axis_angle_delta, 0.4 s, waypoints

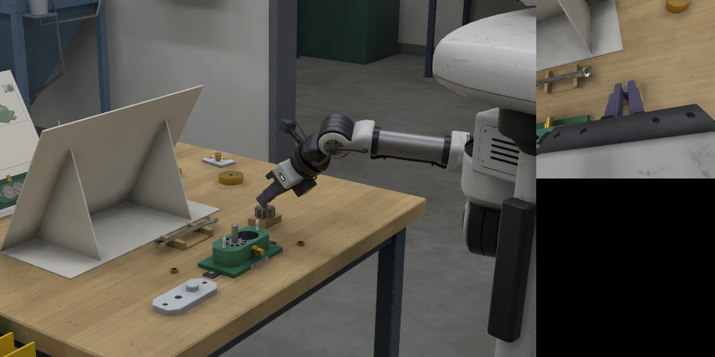R 857 -99 57, 70 16 -70, 22 -98 0, 11. Base. Camera -402 1027 683, 70 -63 -33, -67 -74 0

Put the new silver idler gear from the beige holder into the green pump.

position: -0.1 0.1 4.0; rotation: 0.53 0.84 0.08 0.1; gripper: 0.0
base: 0.0 0.0 0.0
